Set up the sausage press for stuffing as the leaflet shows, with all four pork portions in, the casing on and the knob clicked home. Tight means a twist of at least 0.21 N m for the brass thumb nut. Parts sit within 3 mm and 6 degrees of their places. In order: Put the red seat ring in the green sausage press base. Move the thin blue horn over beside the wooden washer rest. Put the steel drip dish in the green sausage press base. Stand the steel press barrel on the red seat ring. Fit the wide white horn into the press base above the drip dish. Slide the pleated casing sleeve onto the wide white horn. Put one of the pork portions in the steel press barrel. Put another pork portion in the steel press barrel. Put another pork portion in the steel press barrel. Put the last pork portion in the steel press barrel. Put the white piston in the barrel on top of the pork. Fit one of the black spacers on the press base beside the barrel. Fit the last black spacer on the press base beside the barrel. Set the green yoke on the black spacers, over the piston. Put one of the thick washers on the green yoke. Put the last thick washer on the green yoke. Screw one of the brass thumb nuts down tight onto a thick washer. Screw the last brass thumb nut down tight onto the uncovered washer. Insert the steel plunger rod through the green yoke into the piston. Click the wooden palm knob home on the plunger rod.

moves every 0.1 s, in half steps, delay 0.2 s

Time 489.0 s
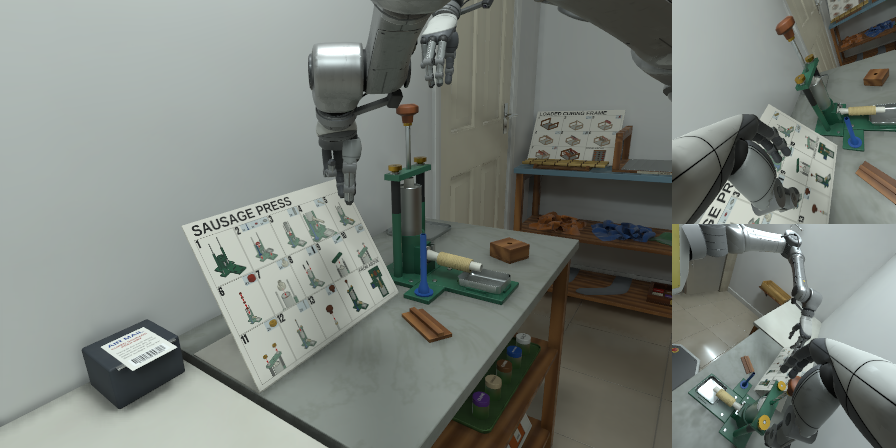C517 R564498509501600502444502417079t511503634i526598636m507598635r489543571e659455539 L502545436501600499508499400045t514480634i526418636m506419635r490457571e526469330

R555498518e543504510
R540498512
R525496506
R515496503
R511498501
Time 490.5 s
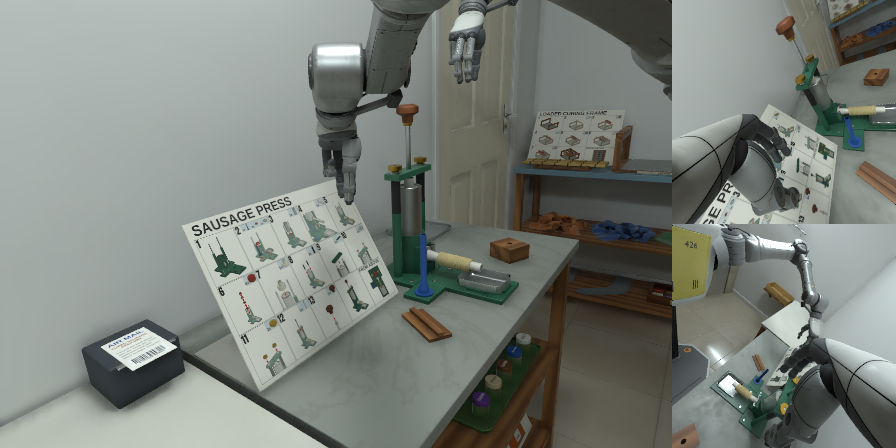C517 R580497514502600501444502417079t511503634i526598636m507598635r489543571e676455543 L502544436501600499508499400045t514480634i526418636m506419635r490457571e526468330

done
